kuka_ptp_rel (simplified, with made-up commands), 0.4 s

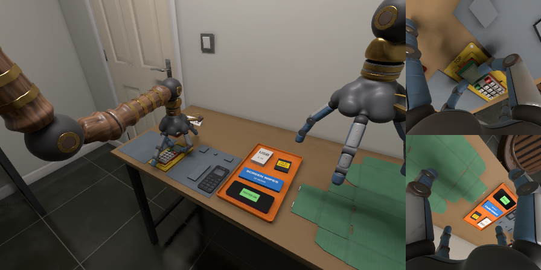R joints 55 77 -109 106 71 -76 -34, 623 -267 1045, 0 0 -100, 0 100 0, 195, tips 0 -110 179, 109 0 179, 0 109 179, -109 0 179. L joints 5 9 3 84 -3 -93 84, 599 325 819, -1 4 -100, 5 -100 -4, 37, tips 0 28 163, 140 0 162, 0 -29 163, -140 0 163. Torso joints 585. Base. Camera 105 -255 1358, 64 55 -53, 63 -78 -5

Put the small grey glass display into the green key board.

L: PTP_REL {A1 0.02, A2 0.16, A3 0.00, A4 -0.14, A5 -0.01, A6 -0.03, A7 -0.02}
L: GRIP(42.6)
L: SET_thumb({thumb_x 0.0, thumb_y 3.6, thumb_z 0.2})
L: SET_middle({middle_x 0.1, middle_y -3.3, middle_z 0.4})
